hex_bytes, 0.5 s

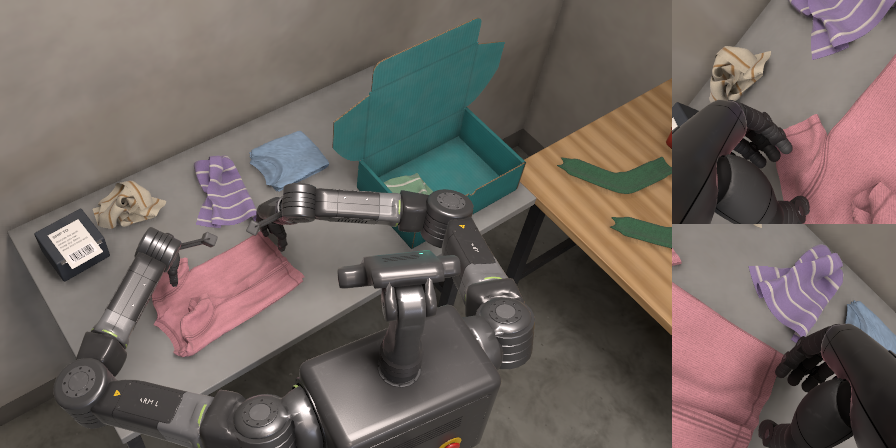R -91 1480 1063, 6 99 -9, -57 11 82, 43, tips 15 18 124, 21 76 125, 4 76 125, -13 76 122, -28 78 109. L -310 1475 966, 3 99 -9, 30 -10 -95, 43, tips 15 -18 124, 21 -75 125, 4 -76 125, -13 -76 122, -28 -78 109. Base. Camera 1560, 3 80 60, 100 -3 0

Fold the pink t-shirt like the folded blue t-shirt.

83FA748F87728018AA8CA80080080080080080080080080080080080080080080078C5139248947E490E8CC800800800800800800800800800800800800800800800800800800
